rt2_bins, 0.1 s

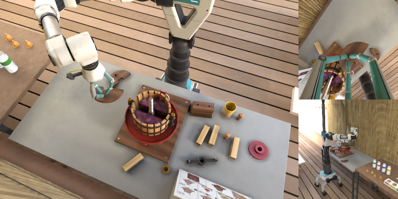R 485 -235 296, -1 0 -100, -99 -16 1, 9, tips 0 -9 198, 8 5 199, -11 7 199. Base. Camera 855 126 1091, -45 -18 -88, -33 94 -2

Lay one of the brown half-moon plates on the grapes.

0 140 147 129 128 127 122 244 128 128 128 128 128 128 128 128 128 128 128 128
